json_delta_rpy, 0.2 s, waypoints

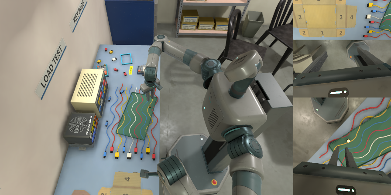R 427 -274 61, 1 0 -100, 88 48 1, 24. L 430 336 273, 0 0 -100, 0 -100 0, 128. Base. Camera 512 476 1119, -5 -58 -81, -100 10 -1

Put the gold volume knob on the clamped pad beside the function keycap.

{"right": {"position": {"x": 5.6, "y": 42.9, "z": -10.9}, "rotation": {"roll": -0.1, "pitch": 0.1, "yaw": -12.7}}, "left": {"position": {"x": -0.1, "y": -0.1, "z": -0.3}, "rotation": {"roll": -0.1, "pitch": -0.1, "yaw": 0.0}}, "base": {"forward": 0.6, "left": 0.2, "turn_left": 0.0}}
